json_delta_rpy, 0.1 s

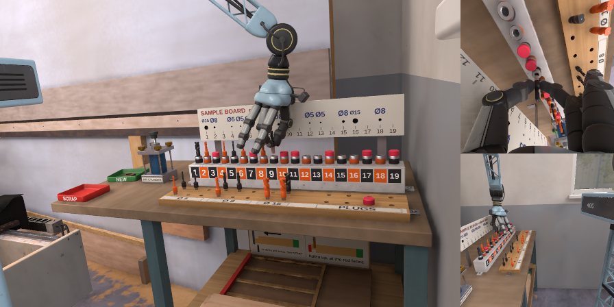R 566 -527 141, 9 15 -98, -75 65 3, 7, tips 0 -17 175, 30 102 174, 0 13 177, -30 99 175. Base. Camera -398 -556 311, 97 16 -20, 14 -98 -10

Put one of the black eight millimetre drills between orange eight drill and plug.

{"arm": {"position": {"x": -0.4, "y": -0.2, "z": -2.3}, "grip": 0.00}}
